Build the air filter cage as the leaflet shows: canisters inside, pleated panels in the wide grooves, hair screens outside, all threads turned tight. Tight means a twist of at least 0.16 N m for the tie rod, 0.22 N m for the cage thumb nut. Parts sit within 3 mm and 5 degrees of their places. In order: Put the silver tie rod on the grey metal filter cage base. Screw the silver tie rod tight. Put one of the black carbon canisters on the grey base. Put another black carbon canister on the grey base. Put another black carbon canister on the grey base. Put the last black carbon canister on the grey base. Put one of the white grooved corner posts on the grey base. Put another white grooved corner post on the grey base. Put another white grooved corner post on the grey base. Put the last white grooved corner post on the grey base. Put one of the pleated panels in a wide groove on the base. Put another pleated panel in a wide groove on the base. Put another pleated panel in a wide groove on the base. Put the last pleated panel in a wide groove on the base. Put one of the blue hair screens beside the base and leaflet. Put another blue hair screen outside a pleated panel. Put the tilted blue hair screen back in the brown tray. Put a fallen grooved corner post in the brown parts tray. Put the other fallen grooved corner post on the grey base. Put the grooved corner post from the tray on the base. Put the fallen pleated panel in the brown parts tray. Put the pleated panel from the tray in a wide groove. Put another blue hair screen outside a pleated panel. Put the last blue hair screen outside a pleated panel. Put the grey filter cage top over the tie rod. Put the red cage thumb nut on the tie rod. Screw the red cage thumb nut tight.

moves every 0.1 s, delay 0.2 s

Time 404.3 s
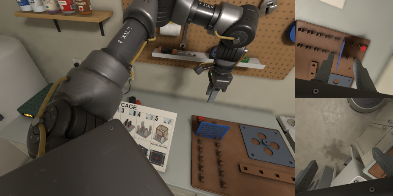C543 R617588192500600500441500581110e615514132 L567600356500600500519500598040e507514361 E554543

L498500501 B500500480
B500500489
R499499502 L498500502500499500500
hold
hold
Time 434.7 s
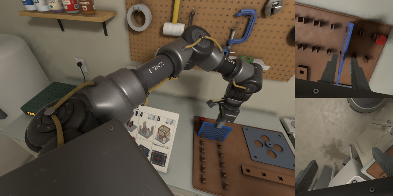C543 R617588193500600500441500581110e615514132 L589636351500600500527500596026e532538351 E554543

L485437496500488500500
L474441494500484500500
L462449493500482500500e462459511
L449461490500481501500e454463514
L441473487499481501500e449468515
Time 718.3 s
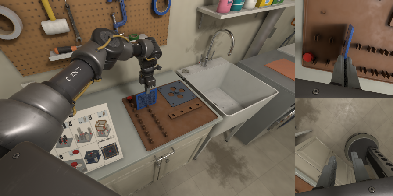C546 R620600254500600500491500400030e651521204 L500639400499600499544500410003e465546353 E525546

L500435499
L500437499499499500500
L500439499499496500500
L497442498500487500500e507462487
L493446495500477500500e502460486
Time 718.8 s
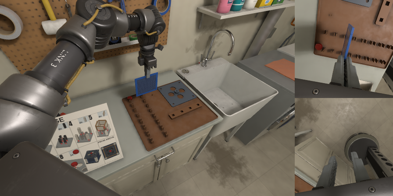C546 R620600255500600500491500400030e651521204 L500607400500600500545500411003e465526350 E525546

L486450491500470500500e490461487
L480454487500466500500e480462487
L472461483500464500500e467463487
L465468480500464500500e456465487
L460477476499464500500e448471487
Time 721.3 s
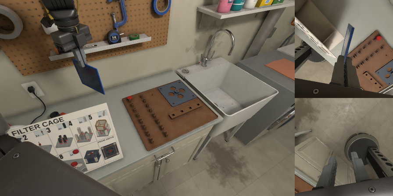C546 R620600255500600500491500400030e651520205 L440572363500600499552501585003e394500322 E525546

R499499501 L498500500 B500500537
B500500546
L498500500501499500500 B500500553
R499500501 Le499497497 B500500560
L499500499 B500500566
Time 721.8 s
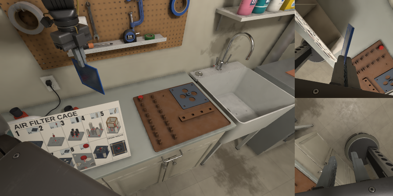C546 R620600255500600500491500400030e651520207 L440572363500600499552501585003e392500321 E525546

B500500571
B500500574
B500500578
B500500580
B500500582
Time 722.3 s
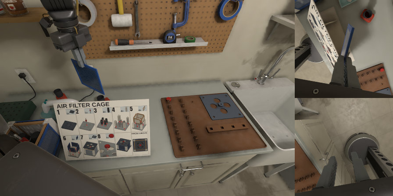C546 R620600255500600500491500400030e651520209 L439572363500600500552500586003e390499319 E525546

B500500580
B500500578
L500499499 B500500576
B500500571
B500500567
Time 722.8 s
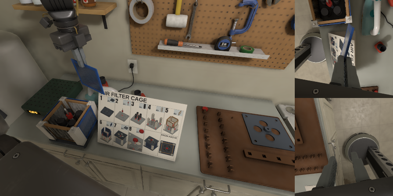C546 R620600255500600500491500400030e651520208 L439572363500600500552500586003e391499319 E525546

B500500561
B500500554
R500500499 L501499500 B500500546
B500500538
B500500529
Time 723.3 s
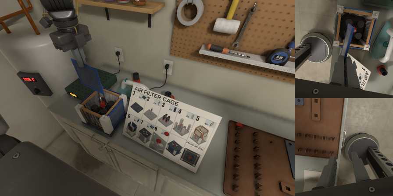C546 R620600255500600500491500400030e652520207 L439572363500600500552500586003e392499320 E525546

R501500499 L502500499 B500500520
B500500511
R501500498 L502500500
hold
hold
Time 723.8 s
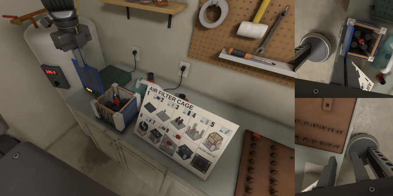C546 R620600255500600500491500400030e651520204 L440572363500600500552500586003e394499322 E525546

hold
hold
hold
L502513500500501500500
L505527501500502500500
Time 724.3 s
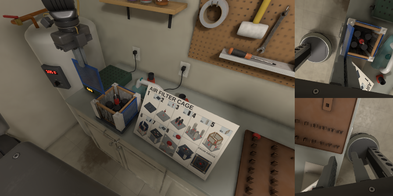C546 R620600254500600500491500400030e651521204 L440572363500600500552500586003e394499322 E525546

L507545502
L508556503500502499500
L506561503e501527518
L503556501e499528516
L501542499e498528514
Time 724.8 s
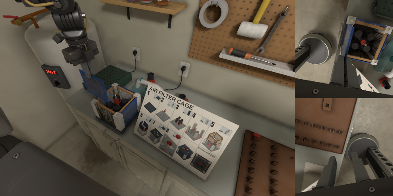C546 R620600254500600500491500400030e651521204 L443591364500600500554500584003e394510330 E525546

L500527499e497522509
L500513499500500500500
hold
hold
L500500500
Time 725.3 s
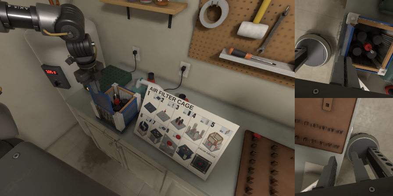C546 R620600254500600500491500400030e651521204 L443608364500600500554500584003e394518334 E525546

hold
hold
L499500501
L499501501
L499502501
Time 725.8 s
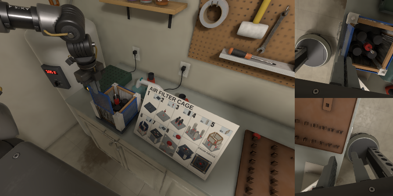C546 R620600254500600500491500400030e651521204 L443608364500600500554500584003e394518334 E525546

L500503500
L500504500
L500504500
L499503500
L500503500
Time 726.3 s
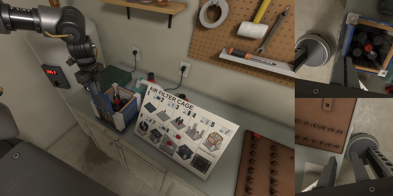C546 R620600254500600500491500400030e651521204 L443609365500600500554500584003e394519335 E525546

L500503500
L500503500
hold
hold
hold
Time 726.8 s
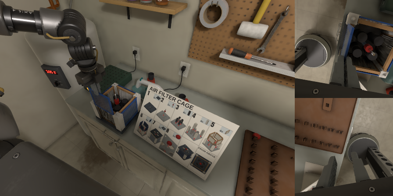C546 R620600254500600500491500400030e651521204 L443611365500600500554500584003e394520335 E525546

L500510499e499509503
L500521499e498519506
L500530500e498525508
L500534501e498527508
L500537500
L500536500e500527507
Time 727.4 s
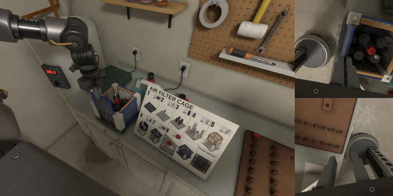C546 R620600254500600500491500400030e651520204 L443620365500600500554500584003e394529338 E525546

L500532500e501525506
L500526499
L500518499
L500510500
L500504500
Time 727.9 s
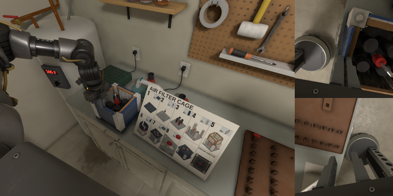C546 R620600254500600500491500400030e651521204 L443636364500600500554500584003e394540341 E525546

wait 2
L500500500
hold
L500500500500500500510
L500500500500500500509
hold
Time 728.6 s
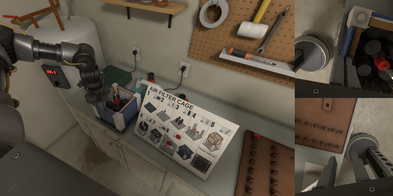C546 R620600254500600500491500400030e651521204 L443638365500600500554500584003e395540341 E525546

hold
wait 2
L500494500
L500483500
L500468499
L500454499
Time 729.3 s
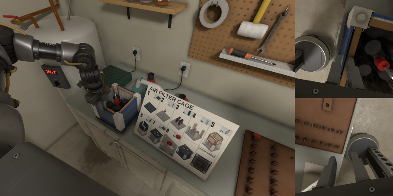C546 R620600254500600500491500400030e651521204 L443636365500600500554500584012e394539341 E525546

L500445499500499500536
L500442500e497470490
L499446505e501465490
L498454514500499501500e508466493
L496468520500498501500e511472496
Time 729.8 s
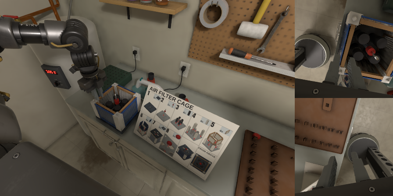C546 R620600254500600500491500400030e651521204 L443612365501600500554499584031e391526336 E525546

L496483523e512481500
L496494518
L497499509
L499500502500500500500
hold
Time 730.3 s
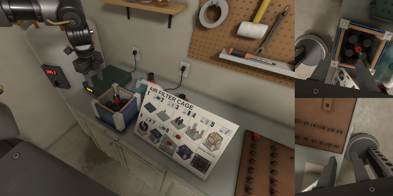C546 R620600254500600500491500400030e651521204 L441600374500600500552500585048e395518335 E525546

hold
hold
hold
L500500501 B500500499
B500500494
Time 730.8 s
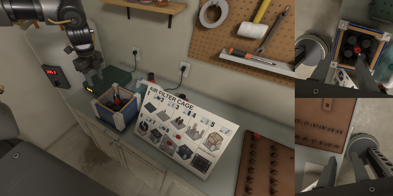C546 R620600254500600500491500400030e651521204 L441600374500600500552500585048e396518335 E525546

B500500487
B500500480
B500500474
R501500499 L502499500 B500500467
R501500499 B500500461
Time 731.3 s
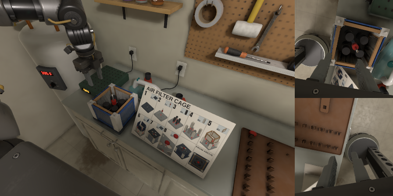C546 R620600254500600500491500400030e651521202 L441600374500600500552500585048e397518337 E525546

B500500455
R500500499 B500500450
L501500499 B500500445
B500500439
R501500499 B500500435
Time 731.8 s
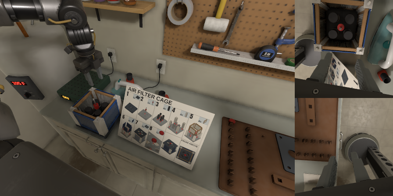C546 R620600254500600500491500400030e651521200 L441600374500600500552500585048e399518338 E525546

L501499500 B500500431
B500500427
R500500499 B500500424
B500500421
B500500420
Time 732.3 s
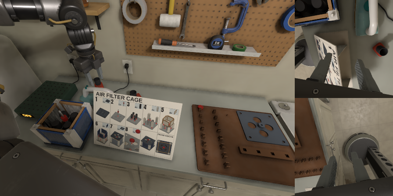C546 R620600254500600500491500400030e651521198 L442600374500600500552500585048e400518338 E525546

B500500417
B500500417
B500500415
B500500415
B500500416
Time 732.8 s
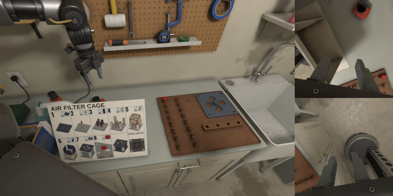C546 R620600254500600500491500400030e651521198 L442600374500600500552500585048e400518339 E525546

B500500417
B500500419
B500500421
B500500425
B500500427
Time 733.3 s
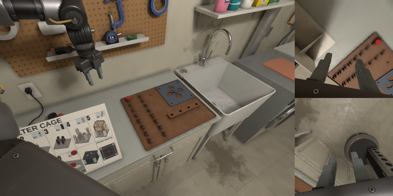C546 R620600254500600500491500400030e651521198 L442600374500600500552500585048e400518338 E525546

B500500431
B500500435
B500500440
B500500444
B500500450
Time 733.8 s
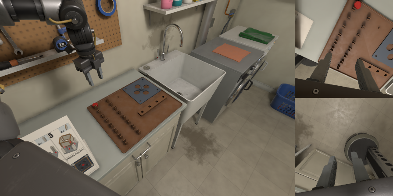C546 R620600254500600500491500400030e651521199 L442600374500600500552500585048e399518338 E525546

B500500455
R499500501 L499500500 B500500461
B500500467
L498500500 B500500474
B500500480
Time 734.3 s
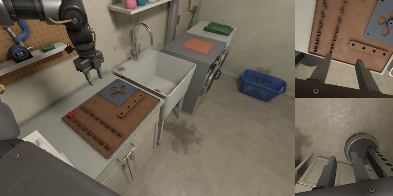C546 R620600254500600500491500400030e651521202 L442600374500600500552500585048e397518337 E525546

B500500487
R499499501 L499500499
B506500499
B518500500
B533500500
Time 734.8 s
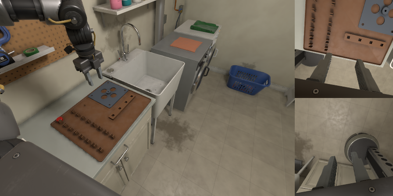C546 R620600254500600500491500400030e651521205 L441600374500600500552500585048e396518336 E525546

B545500501
B552500501
L502503505 B553500500
B547500500
B535500500
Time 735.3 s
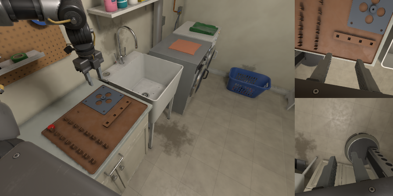C546 R620600254500600500491500400030e652521206 L441600374500600500552500585048e397518337 E525546

B520500500
hold
hold
hold
hold
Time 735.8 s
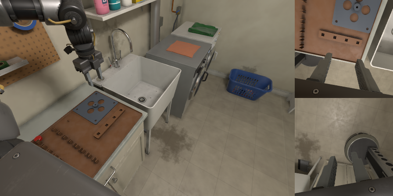C546 R620600254500600500491499400030e651520203 L441600374500600500552500585048e395518335 E525546

hold
hold
hold
hold
hold
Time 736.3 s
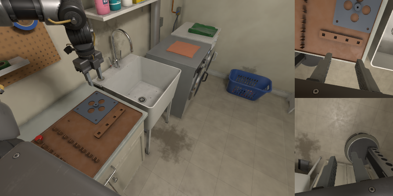C546 R620600254500600500491500400030e651521203 L441601374500600500552500585048e395518335 E525546

hold
hold
L493506508
L483513515
L472521524
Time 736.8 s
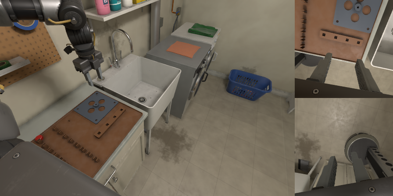C546 R620600254500600500491500400030e651521204 L441600374500600500552500585048e395518336 E525546

L465527531
L461532536
L461536537500499500500
L464541534e505531512
L468546529e506538513
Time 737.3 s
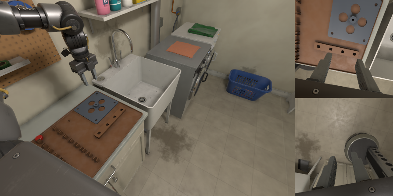C546 R620600254500600500491500400030e651521204 L426613388500600500552500585048e396527339 E525546

L473552523e508542513
L479556519e509544512
L486558513
L492556507
L497544503
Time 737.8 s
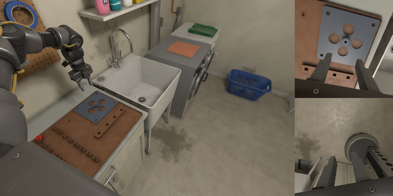C546 R620600254500600500491500400030e651521204 L412638401500600499551501586048e401548346 E525546

L501529501
L502514500
hold
hold
hold
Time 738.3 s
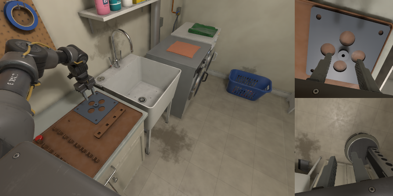C546 R620600254500600500491500400030e651521204 L410655402500600500551500586048e404557347 E525546

L500500500
L503506499
L507516497
L510528495
L511537495
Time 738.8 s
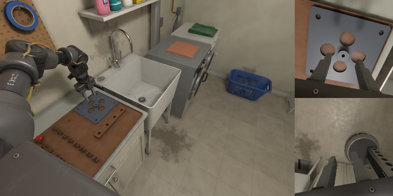C546 R620600254500600500491500400030e651521204 L411657402500600500551500586048e405558347 E525546

L509537497
L505530498
L501518499
hold
L500501500
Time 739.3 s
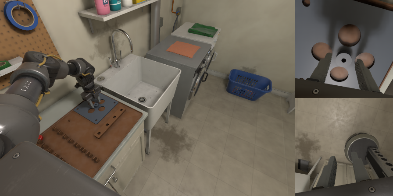C546 R620600254500600500491500400030e651521203 L415673400500600500551500586048e410569348 E525546

hold
L500500500500501500470
hold
hold
hold
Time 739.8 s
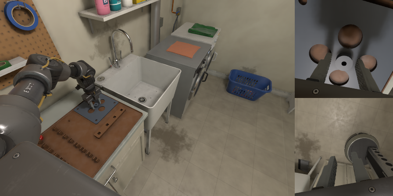C546 R620600254500600500491500400030e651521204 L415674400500600500552500585048e410569348 E525546

hold
hold
hold
hold
L500488500
L500475500
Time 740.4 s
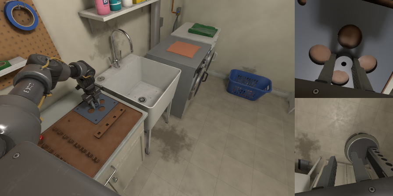C546 R620600254500600500491500400030e651521204 L415674400500600500552500585031e410569348 E525546

L500459500
L500447499
L501439500
Re500501500 L501438500e487461495
L501438500
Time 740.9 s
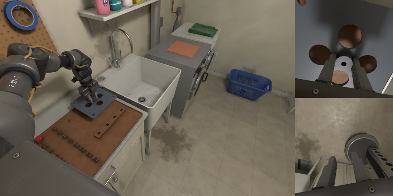C546 R620600254500600500491500400030e651521204 L415653400500600500552500585031e402556346 E525546

L500438499
L500438500
L500438499
L502438498500499500500e501465494
L504438496e503460492
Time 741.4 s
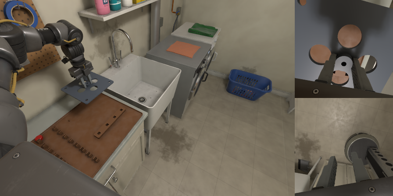C546 R620600254500600500491500400030e651521204 L415622400500600500552500585031e399538343 E525546

L509441488e501459489
L516447479500499500500e496461485
L522461468e490468482
L525474463e488477482
L521487468499499500500e490488487
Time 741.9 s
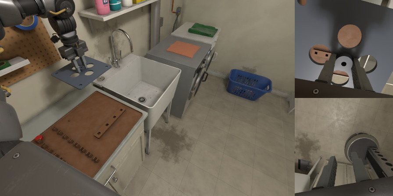C546 R620600254500600500491500400030e651521204 L421595392500600501551499586031e396520336 E525546

L515495477e493495493
L508499489e497498497
L503500497
L501500500500500500500
hold
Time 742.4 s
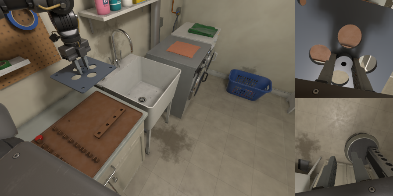C546 R620600254500600500491500400030e651521204 L427592382500600500550500587031e393516333 E525546

hold
hold
hold
L500499499
hold
hold
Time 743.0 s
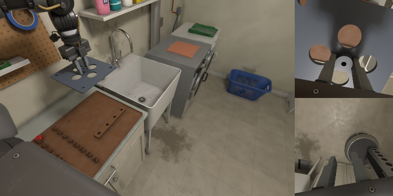C546 R620600254500600500491500400030e651521204 L428592382500600500550500587031e393516333 E525546

hold
B500500501
B500500506
B500500513
L500499500 B500500521
L499499500 B500500527
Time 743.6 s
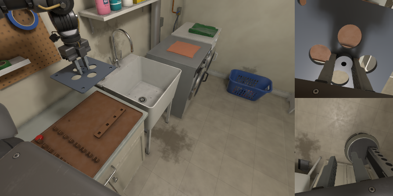C546 R620600254500600500491500400030e651521205 L427592382500600500550500587031e392516332 E525546

B500500533
L498499499 B500500539
R500500501 B500500545
B500500551
B500500556
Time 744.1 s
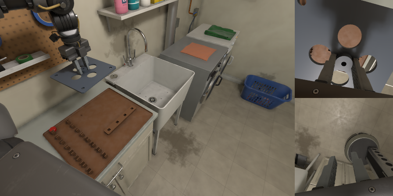C546 R620600254500600500491500400030e651521207 L427591382500600500550500587031e391516331 E525546

B500500561
B500500565
L499499499 B500500570
B500500573
R499499500 L499499499 B500500577
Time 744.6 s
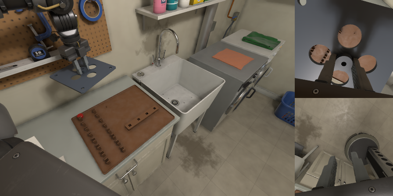C546 R620600255500600500491500400030e651521208 L427592382500600500550500587031e390516330 E525546

B500500578
B500500582
B500500582
B500500584
B500500585
